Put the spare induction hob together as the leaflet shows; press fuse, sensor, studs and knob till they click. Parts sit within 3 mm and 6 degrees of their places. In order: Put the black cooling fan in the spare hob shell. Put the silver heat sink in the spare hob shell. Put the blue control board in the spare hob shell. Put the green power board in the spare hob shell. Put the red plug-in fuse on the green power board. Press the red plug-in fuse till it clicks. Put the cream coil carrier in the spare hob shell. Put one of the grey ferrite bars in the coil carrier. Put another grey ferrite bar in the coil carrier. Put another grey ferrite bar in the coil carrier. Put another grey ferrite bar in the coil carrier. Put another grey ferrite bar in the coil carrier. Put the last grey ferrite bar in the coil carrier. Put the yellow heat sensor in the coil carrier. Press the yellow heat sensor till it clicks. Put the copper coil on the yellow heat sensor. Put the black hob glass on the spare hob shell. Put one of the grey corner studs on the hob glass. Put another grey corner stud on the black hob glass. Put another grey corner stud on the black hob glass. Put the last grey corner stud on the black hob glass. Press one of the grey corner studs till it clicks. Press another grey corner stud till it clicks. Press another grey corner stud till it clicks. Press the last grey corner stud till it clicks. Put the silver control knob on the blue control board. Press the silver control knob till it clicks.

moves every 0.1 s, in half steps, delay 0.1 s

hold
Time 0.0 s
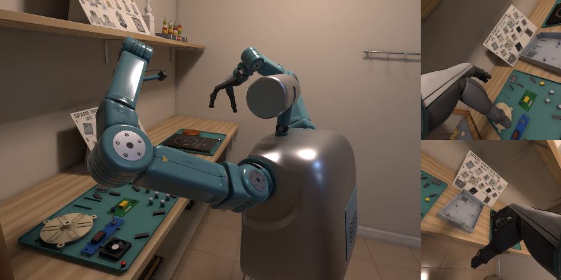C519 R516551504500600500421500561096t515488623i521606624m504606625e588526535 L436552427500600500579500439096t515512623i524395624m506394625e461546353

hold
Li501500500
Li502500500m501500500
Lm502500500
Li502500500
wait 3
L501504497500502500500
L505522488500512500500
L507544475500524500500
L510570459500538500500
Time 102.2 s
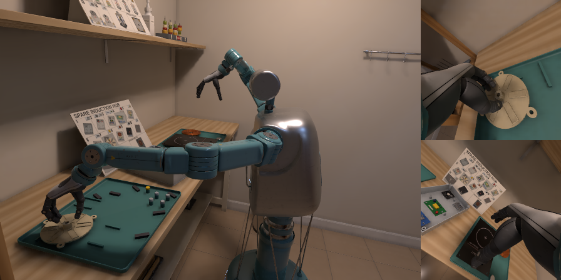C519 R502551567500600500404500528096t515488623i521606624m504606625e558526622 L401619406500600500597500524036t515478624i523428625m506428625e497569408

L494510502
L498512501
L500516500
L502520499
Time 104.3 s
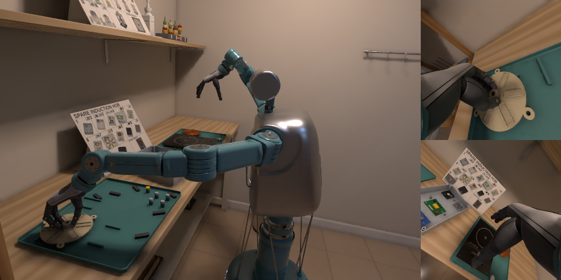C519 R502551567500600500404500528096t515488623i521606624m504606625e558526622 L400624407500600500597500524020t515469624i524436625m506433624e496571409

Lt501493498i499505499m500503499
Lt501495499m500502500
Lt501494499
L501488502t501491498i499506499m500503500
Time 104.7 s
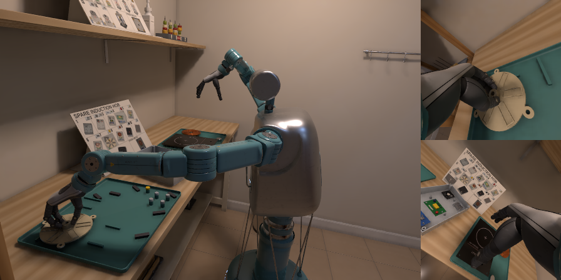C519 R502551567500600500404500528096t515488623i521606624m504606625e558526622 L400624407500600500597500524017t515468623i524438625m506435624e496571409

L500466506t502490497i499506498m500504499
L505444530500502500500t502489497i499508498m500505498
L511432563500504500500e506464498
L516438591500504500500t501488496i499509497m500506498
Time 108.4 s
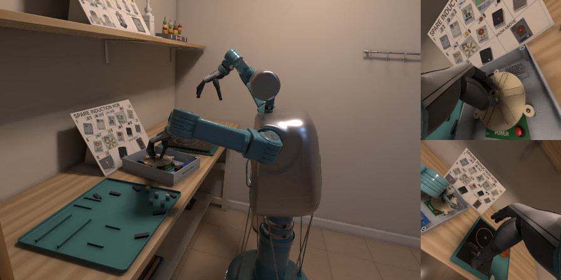C519 R502551567500600500404500528096t515488623i521606624m504606625e558526622 L444618526497600501600503496015t516467623i524438625m506436625e481556452

L500508500
L500506500
hold
L500502500
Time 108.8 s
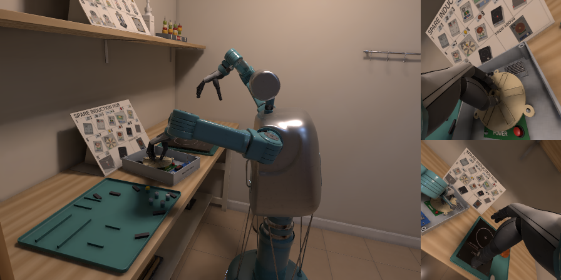C519 R502551567500600500404500528096t515488623i521606624m504606625e558526622 L444620526497600501600503496015t516467623i524438625m506436625e480557453

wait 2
Lt501492498i499506498m500504498
Lt500501500i500501500m500501500
Li500499500m500499500
Lt500501500i500498500m500498500
Lt500501500i500497500m500497500
Lt500502500i500497500m500497500
Lt500506500i500493500m500495500
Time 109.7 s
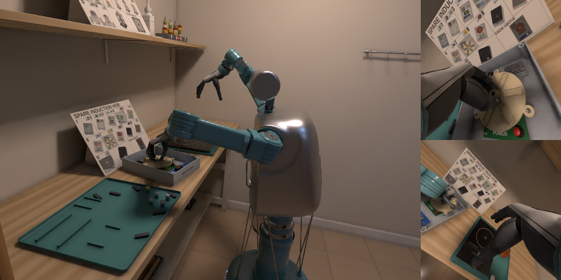C519 R502551567500600500404500528096t515488623i521606624m504606625e558526622 L444620526497600501600503496020t516470624i524436626m506434625e480557453

Lt500506500i500495500m500497500
hold
hold
hold
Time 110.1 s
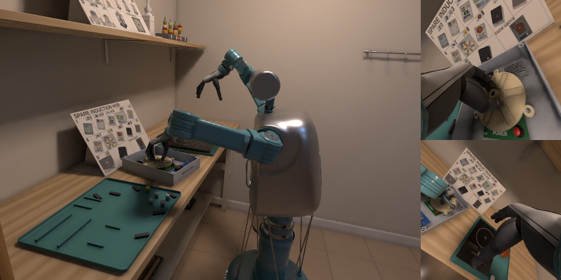C519 R502551567500600500404500528096t515488623i521606624m504606625e558526622 L444620526497600501600503496031t515476624i524430626m506430625e480557453

hold
L496482489500494500500i500501500
L490464474500484500500t500497500i499503499m500501500
L478460448500470500500t500499501i500503500
L467468422500456500500i500501500m500500501e508484472
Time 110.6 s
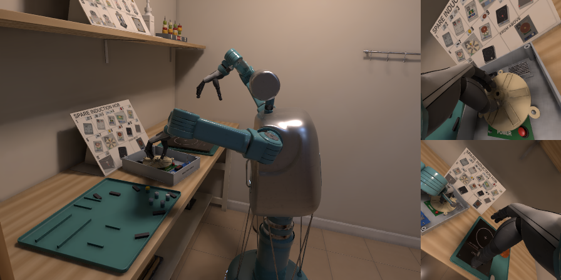C519 R502551567500600500404500528096t515488623i521606624m504606625e558526622 L443616523497600501600503501030t515475624i524431625m506430625e481556451

L461480407500446500500t500496500i500502500m500502500e508486472
L459488402500444500500t500499500i500501500m500500501
L459494402497444499500t500495499i500503500m500502500
L459498402497442499500t500501500i500499500
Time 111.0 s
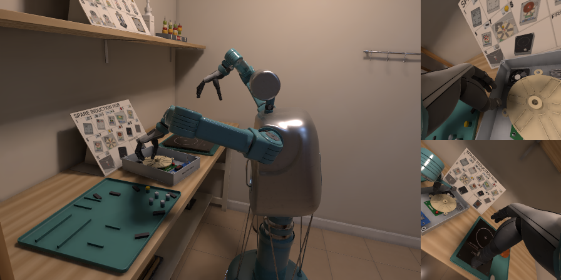C519 R502551567500600500404500528096t515488623i521606624m504606625e558526622 L436612505497600500593503537025t516473624i524434625m506432625e483553444

L459500402498442501500i500499500m500502500e503504482
L459502402498444501500e501504489
L457506402500444500500e499512490
L460514404500444500500e496516495
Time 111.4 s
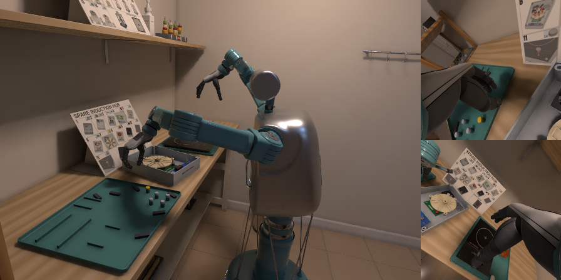C519 R502551567500600500404500528096t515488623i521606624m504606625e558526622 L425611481498600498565503576025t515473624i524433625m506433626e483556440

L461526409498448501500
L464534419498454501500
L476538443500466500500
L487536466500480500500
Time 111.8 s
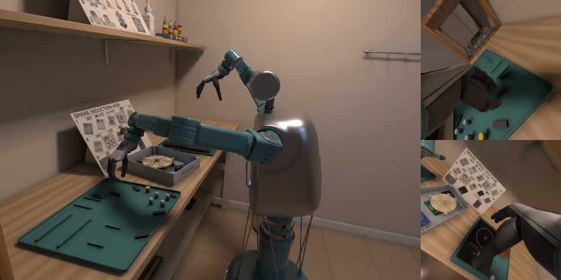C519 R502551567500600500404500528096t515488623i521606624m504606625e558526622 L417617462499600498533502594025t515473624i524433625m506433626e481561440

L494528487498492501500
L497518497498498501500
L500510500
L500504500
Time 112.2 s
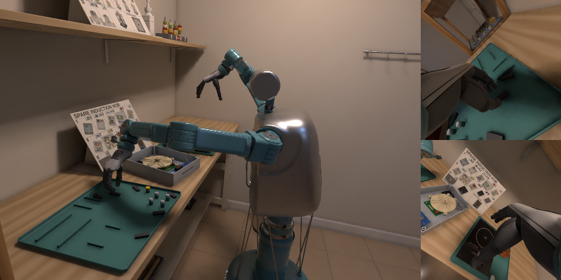C519 R502551567500600500404500528096t515488623i521606624m504606625e558526622 L416623459500600497527503596025t515473624i524433625m506433626e481564441

L500502500
hold
hold
hold
L499508503
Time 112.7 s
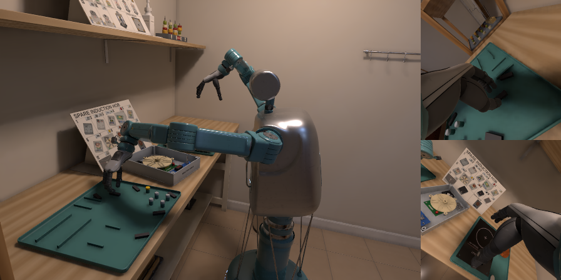C519 R502551567500600500404500528096t515488623i521606624m504606625e558526622 L416623459499600497527503596025t515473624i524433625m506433626e481564441

L499518503
L499522503
L500522500
L500516500
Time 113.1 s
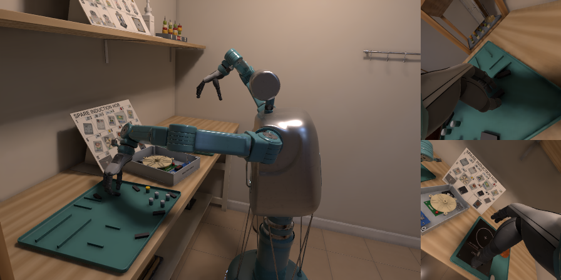C519 R502551567500600500404500528096t515488623i521606624m504606625e558526622 L416627459499600497527503596025t515473624i524433625m506433626e480566441

L500510500
hold
hold
Lt500496500i500505500m500505500
hold
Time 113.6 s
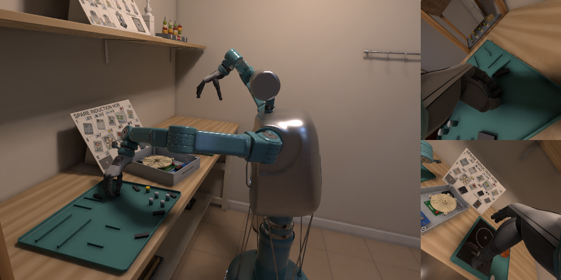C519 R502551567500600500404500528096t515488623i521606624m504606625e558526622 L416628459499600497527503596024t515473624i524434625m506434626e480567441

Lt500496500i500505500m500506500
Lt500496500i500505500m500506500
Lt500496500i500505500m500506500
Lt500496500i500505500m500506500
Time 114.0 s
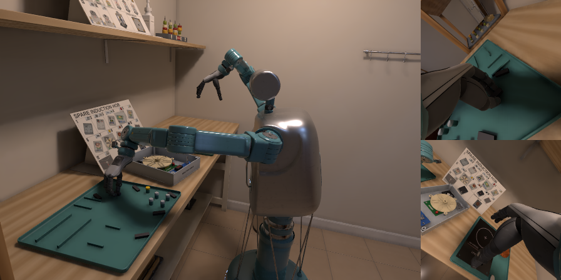C519 R502551567500600500404500528096t515488623i521606624m504606625e558526622 L416628460499600498527503596013t515469624i524441625m506442626e480567441

Lt500495500i500505500m500506500
Lt500499500m500501499
Lt500495498i499502499m500502498
L499504498t500492497i499502498m500503497
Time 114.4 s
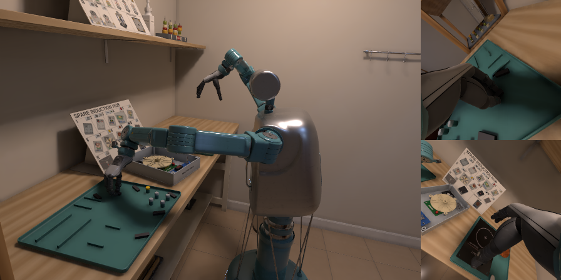C519 R502551567500600500404500528096t515488623i521606624m504606625e558526622 L416628459499600498527503596011t515469625i524443626m506444626e480567441

hold
Lt501492498i500503499m500504499
hold
hold
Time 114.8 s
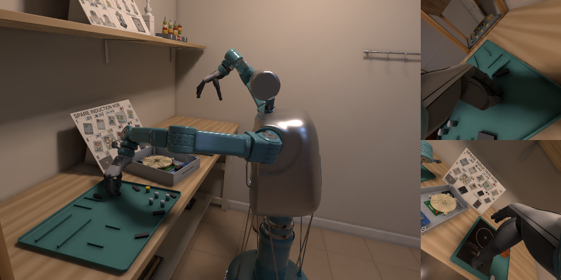C519 R502551567500600500404500528096t515488623i521606624m504606625e558526622 L416628459499600498527503596009t515468624i524443625m507444626e480567441

L503480501
L505458509500504500500e506470498
L519436534500514500500
L534428561500524500500
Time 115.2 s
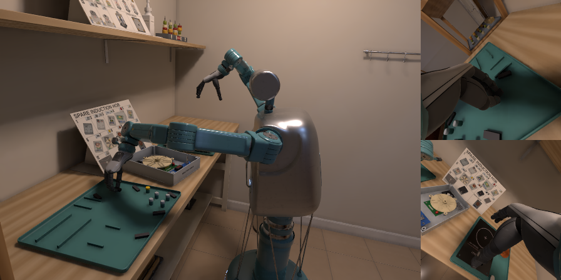C519 R502551567500600500404500528096t515488623i521606624m504606625e558526622 L418620462499600498532503595009t516468624i524443625m507444626e481562441

L546442582500532500500
L552462595500538500500
L557482602500540500500e501476523
L559492603499540498500e499482530
